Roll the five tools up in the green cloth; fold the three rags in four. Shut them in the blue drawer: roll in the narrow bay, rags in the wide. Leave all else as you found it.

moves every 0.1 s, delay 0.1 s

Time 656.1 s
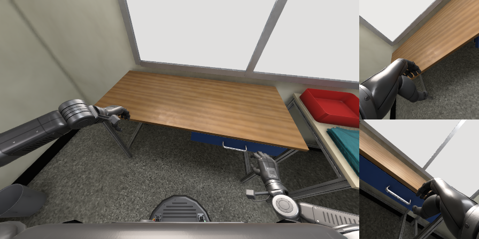C549 R593644305509581558512441580028t515525624i521568625m504568625r487569621l473570609e638569228 L434611339502600508479508403056t515489625i521418625m504417626r487417621l473415609e370568257 E500549

hold
R501499499499499500500t500494500i500506500m500506500r500506500l500507500 Lt500505500i500494500m500495500r501495500l500495500
R501499498t500488500i500512500m500512500r500512500l500511500 L500500499t500511500i500489500m500489500r501489500l500493499
R502498496t500484500i500516500m500516500r501513500l500516500 L499500498t500516500i500485500m500485500r500485500l500490497
R503498495t500482500i500517500m500517500r501516500l500515499 L499499498t500517499i500486500m500483500r500483500l500488494
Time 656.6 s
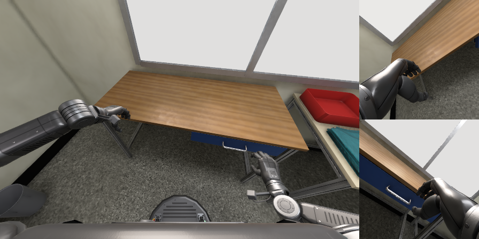C549 R593644304508581558511442580039t515520624i521574625m504574625r487574622l473577610e638567229 L434611339502600508479508403066t515493625i521412626m504412626r488412622l472410609e370568257 E500549

R504497493500499501500t500482500i500517500m500517500r500517500l500514496 L499499497t500513498i500490499m500487499r500490500l500489495
R505497492t500483500i500517500m500517500r500516500l500512495 L499500497i500493498r500493500
R505497491499499500500t500485498i500513500m500516500r500513500l499513494 L498500497l499495497
R504497492499498500500r500508500 L499500497m500499500l499497498
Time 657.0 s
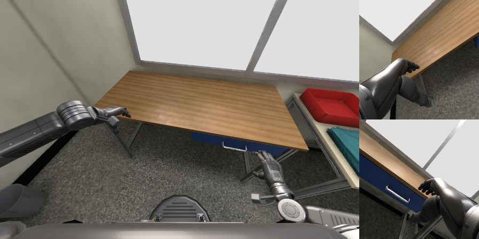C549 R595643301507581558511442580084t515497625i521597625m504596626r488595622l473594607e639563230 L434611337502600508479509403096t515511623i521399626m504395625r488396622l473399604e370567256 E500549

R504496492i500504499r500507500 L499500496r500499500
R505497492499499500500l500502499 L499500496
R505497491499499500500 L498500496
R505497491499499500500r500501500 L498500497
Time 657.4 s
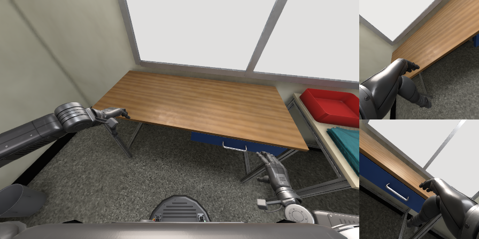C549 R597641297506582557509443581096t515489623i521605624m504606626r488606622l472604602e640557232 L434611335502600508479508403096t515512623i521399626m504394625r487393622l473399604e369566254 E500549

R505497492499499500500 L499499497
R505497492 L499499497
R505497492499499500500 L499500496
R505497492499499500500 L499500496
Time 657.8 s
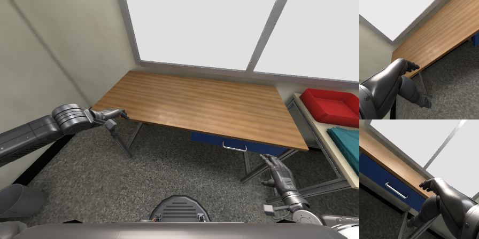C549 R599640293505583556508444582096t515488623i521606624m504606626r488607622l472604602e640551235 L433611333502600508479508403096t515512623i521399626m504394625r487393622l473399604e368565252 E500549

R504497493 L499500497
R503497494500499500500 L499500498
R503498496 L499500499
R502499497 L499500500
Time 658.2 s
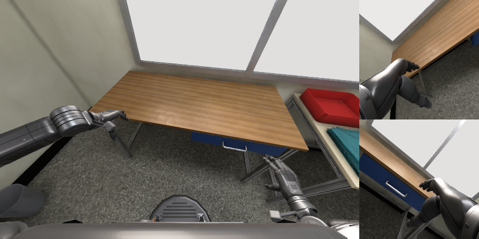C549 R601639290504583556507444582096t515488623i521606624m504606626r488607622l472604602e640549237 L433611332502600508479509403096t515512623i521399626m504394625r487393622l473399604e368564251 E500549

L499500500
hold
hold
hold
